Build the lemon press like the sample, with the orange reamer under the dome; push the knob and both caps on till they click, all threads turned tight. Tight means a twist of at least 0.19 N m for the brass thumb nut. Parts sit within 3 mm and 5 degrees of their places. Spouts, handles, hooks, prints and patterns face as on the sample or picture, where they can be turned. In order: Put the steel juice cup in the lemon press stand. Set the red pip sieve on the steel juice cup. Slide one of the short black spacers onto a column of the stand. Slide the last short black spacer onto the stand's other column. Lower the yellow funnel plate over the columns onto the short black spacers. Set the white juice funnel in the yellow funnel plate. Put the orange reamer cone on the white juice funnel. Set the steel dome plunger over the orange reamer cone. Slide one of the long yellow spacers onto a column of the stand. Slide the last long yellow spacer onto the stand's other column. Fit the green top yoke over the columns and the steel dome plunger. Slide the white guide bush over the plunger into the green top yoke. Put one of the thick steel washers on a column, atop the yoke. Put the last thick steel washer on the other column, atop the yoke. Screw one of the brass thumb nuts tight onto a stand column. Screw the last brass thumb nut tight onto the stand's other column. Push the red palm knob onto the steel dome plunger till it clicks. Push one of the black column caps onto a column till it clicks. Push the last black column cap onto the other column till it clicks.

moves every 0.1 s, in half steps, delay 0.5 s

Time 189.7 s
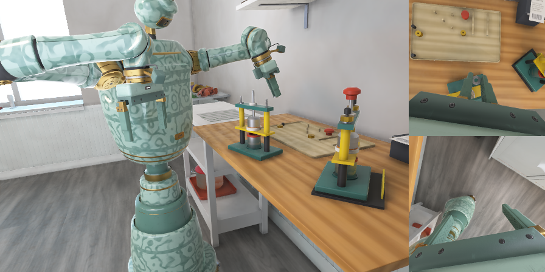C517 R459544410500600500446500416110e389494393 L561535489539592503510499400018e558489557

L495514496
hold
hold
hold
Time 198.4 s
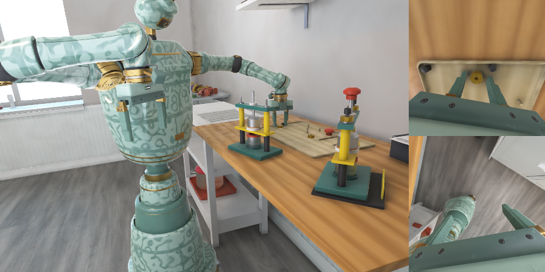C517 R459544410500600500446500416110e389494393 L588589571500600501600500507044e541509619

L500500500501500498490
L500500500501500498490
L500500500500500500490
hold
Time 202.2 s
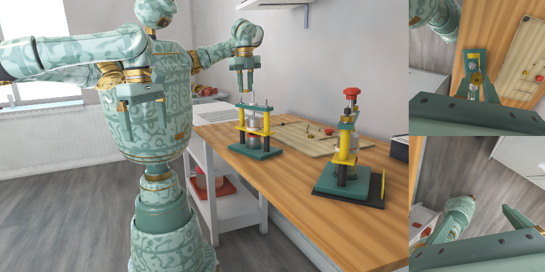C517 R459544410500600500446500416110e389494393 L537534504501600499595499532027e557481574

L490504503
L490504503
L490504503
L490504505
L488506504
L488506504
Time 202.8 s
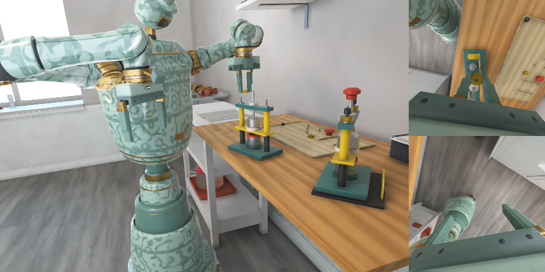C517 R459544410500600500446500416110e389494393 L536534505501600499595499532027e557481574

L490506503
L495508502
L497510501
L497510501
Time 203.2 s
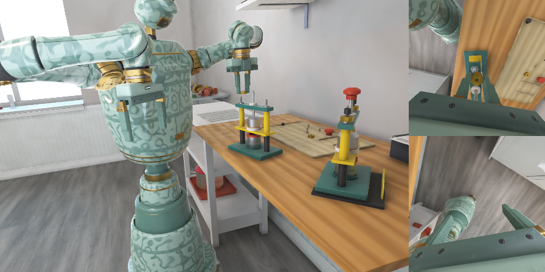C517 R459544410500600500446500416110e389494393 L534536506501600499595499532027e557481574

L499510502
L499510502
L499510502
L499512502
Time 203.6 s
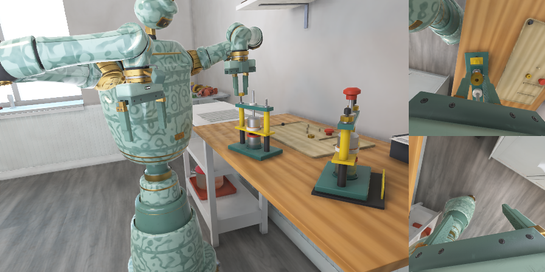C517 R459544410500600500446500416110e389494393 L533537506501600499595499532027e557482574

L499512502
L499510502
L499510502
L499510502
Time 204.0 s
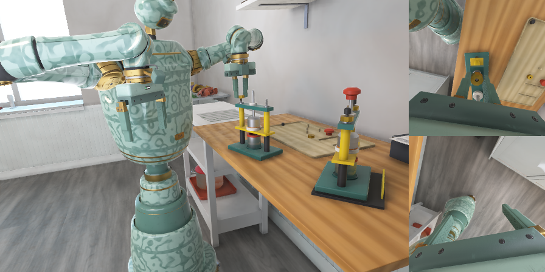C517 R459544410500600500446500416110e389494393 L533540506501600499595499532027e557483574

L499508502
L499510502
L499500502
hold
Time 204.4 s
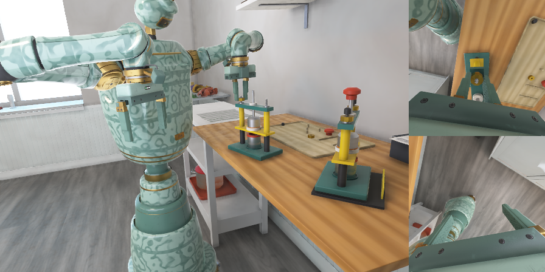C517 R459544410500600500446500416110e389494393 L533542506501600499595499532027e558485574

hold
hold
hold
hold
L499500502500542500500
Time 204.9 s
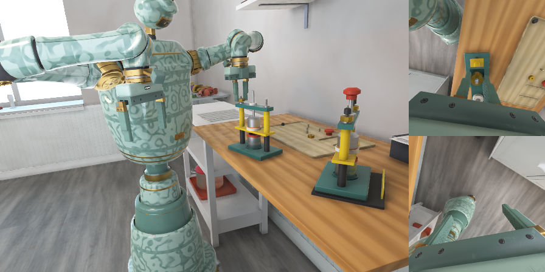C517 R459544410500600500446500416110e389494393 L533542506501600499595500532027e558485574

L499500502500584500500
L499500502500600500500
L499500502500600500500
L499500502501600498500
L499500502501600498500
L499500502501602498500e505536493
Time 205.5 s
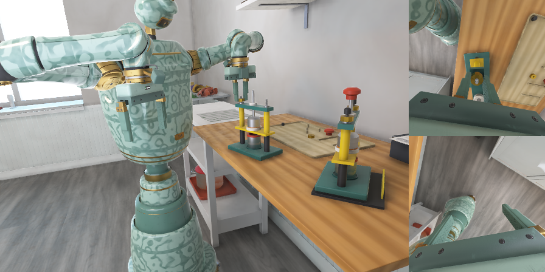C517 R459544410500600500446500416110e389494393 L533542506501600499599499511027e558488574

L499500502501602498500
L499500502501602498500
L499500502500600500500e501538490
L499500502500600500500
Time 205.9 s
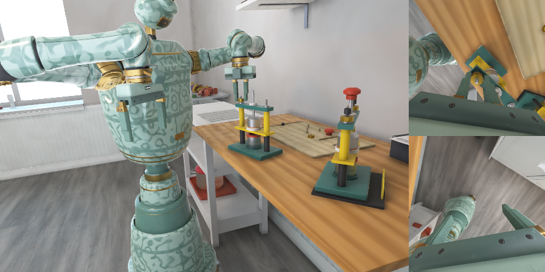C517 R459544410500600500446500416110e389494393 L533542506500600499580499441027e559494573

L499500502501602498500
L499500502501602498500
L499500502500600500500e499514496
L499500502500600500500e500504500
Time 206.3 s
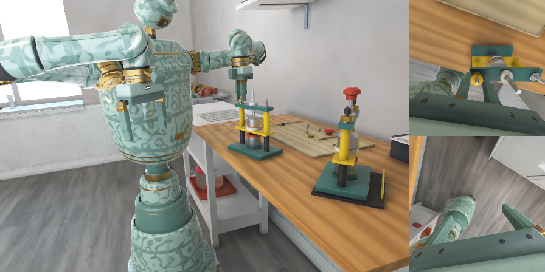C517 R459544410500600500446500416110e389494393 L533542506500600500518500402027e560502571

L499500502498600499500e499502502
L499500502498602499500e499502502
L499500504500594500500e501496504
L499500504500560500500
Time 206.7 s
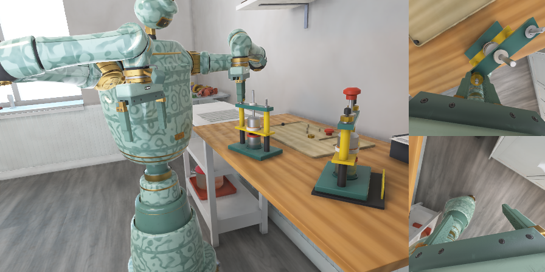C517 R459544410500600500446500416110e389494393 L533542505500600500445500416027e560508569

hold
hold
hold
L499498502500500500500
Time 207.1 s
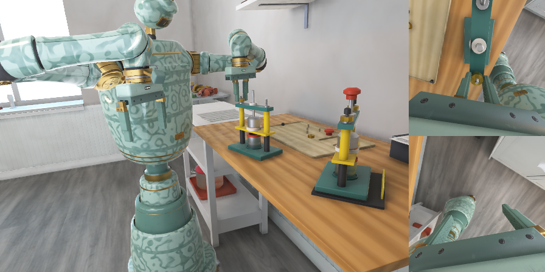C517 R459544410500600500446500416110e389494393 L533542505500600500403500476027e560507569

hold
hold
hold
L499498502500500500500
hold
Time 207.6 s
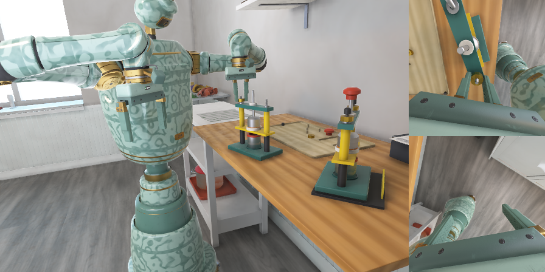C517 R459544410500600500446500416110e389494393 L533542505500600500400500493027e560508569

hold
hold
L499500502500500500511
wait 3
L500498500500488500500
L500498500500446500500
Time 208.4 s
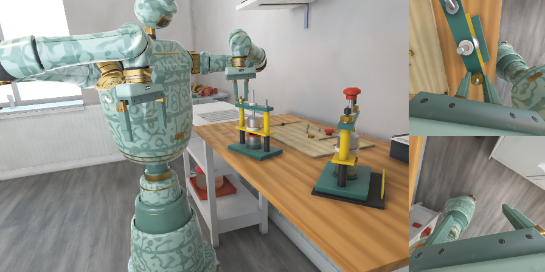C517 R459544410500600500446500416110e389494393 L532543505500600500400500494037e560508569

L499500502500408500500
L497500501500392500500
L499498502500390500500e499462510
L499498502500390500500
L500500500500390500500
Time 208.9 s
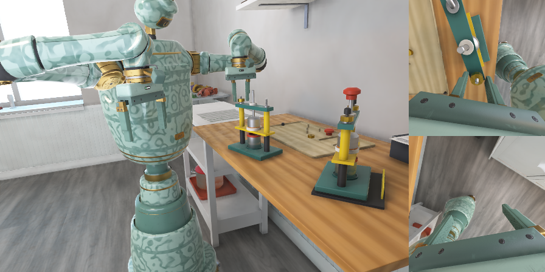C517 R459544410500600500446500416110e389494393 L533542505500600500401500486038e560506570

L500500500500390500500
L500498500500390500500
L497498501500390500500e495468502
L499498502500390500500
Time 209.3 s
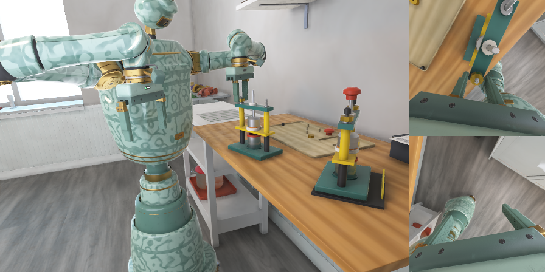C517 R459544410500600500446500416110e389494393 L533542506500600500441500419038e560497572

L499498502500390500500
L500498500500390500500
L498500499500390500500
L500500500500390500500
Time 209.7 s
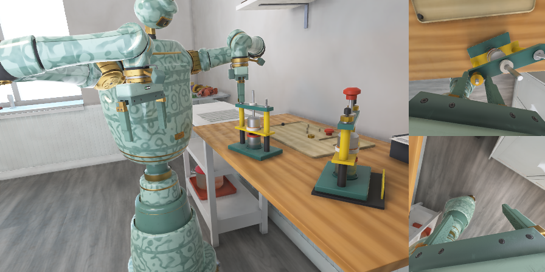C517 R459544410500600500446500416110e389494393 L533543506501600500519499402038e559489573

L499498502500390500500
L499498502499390502500
L499498502499390502500
L500498500500390500500
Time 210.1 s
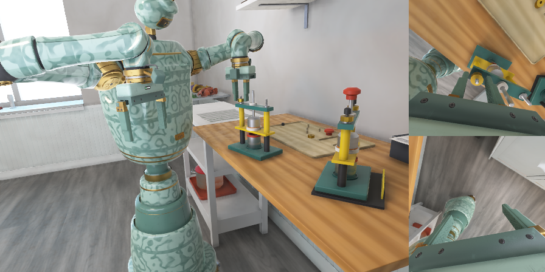C517 R459544410500600500446500416110e389494393 L533543506501600500585499447038e557481573

L500498500500390500500
L500500500500390500500e486468497
L499500502500390500500
L499498502500390500500
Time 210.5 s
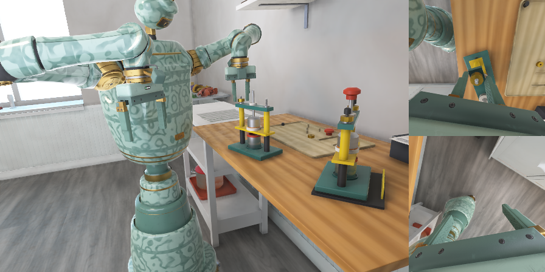C517 R459544410500600500446500416110e389494393 L533543506500600500597500526038e554473574

L498498499500390500500
L498498499500390500500
L499498502498390499500
L499498502498400499500
